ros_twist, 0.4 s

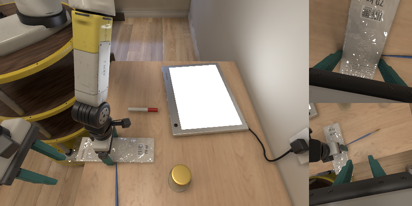R 625 -117 231, 19 18 -96, 68 -73 0, 44. L 577 29 12, -1 0 -100, 71 -71 0, 101. Camera 876 -18 646, -44 40 -80, 69 72 -1

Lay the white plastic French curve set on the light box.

right_twist: {linear: {x: 0.000, y: 0.000, z: 0.000}, angular: {x: 0.00, y: 0.00, z: 0.00}}
right_gripper: {position: 0.044}
left_twist: {linear: {x: 0.001, y: 0.000, z: 0.009}, angular: {x: 0.00, y: 0.00, z: 0.00}}
left_gripper: {position: 0.091}
